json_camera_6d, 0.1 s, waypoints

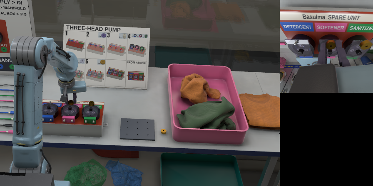R -305 34 1662, -5 79 61, 97 -10 22, 22. Camera 1177, 5 -79 -61
{"arm": {"position": [-0.305, 0.034, 1.662], "rotation": [-0.232, -0.603, 0.763, 0.971, -0.100, 0.216], "gripper": 0.022}}

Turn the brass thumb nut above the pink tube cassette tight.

{"arm": {"position": [-0.305, 0.032, 1.666], "rotation": [0.243, -0.581, 0.777, 0.969, 0.190, -0.160], "gripper": 0.000}}
